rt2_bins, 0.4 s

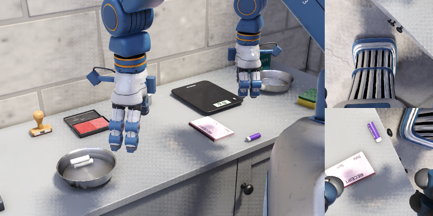R 240 -415 184, 0 0 -100, -24 97 0, 71, tips 0 -48 115, 15 45 116, -15 45 116. L 443 -63 235, 0 0 -100, 0 -100 0, 115, tips 0 72 116, 15 -71 117, -15 -71 117. Camera 223 616 625, 21 -87 -45, -98 -22 -2

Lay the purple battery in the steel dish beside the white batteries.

0 118 119 101 127 129 167 174 128 138 124 128 117 125 128 117 125 128 128 128 128 128 128 0 128 128 128 128 128 128 128 128 128
